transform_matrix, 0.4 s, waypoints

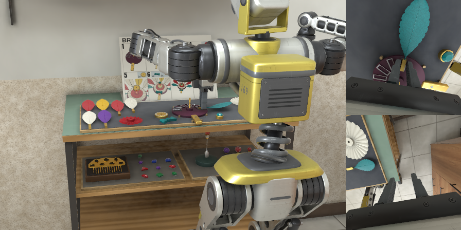R 413 -355 163, 0 0 -100, 0 -100 0, 38. L 459 38 37, 1 -1 -100, -100 2 -1, 15. Base. Camera -1064 510 561, 92 -21 -34, -22 -98 1
right matrix: 1.000 -0.001 0.000 0.413 -0.001 -1.000 0.000 -0.355 0.000 0.000 -1.000 0.163; gripper: 0.038
left matrix: -0.022 -1.000 0.006 0.459 -1.000 0.022 -0.005 0.038 0.005 -0.006 -1.000 0.037; gripper: 0.015
base: 0.000 0.000 0.000

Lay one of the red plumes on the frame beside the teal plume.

left matrix: -0.021 -1.000 -0.002 0.459 -1.000 0.021 -0.006 0.044 0.006 0.001 -1.000 0.068
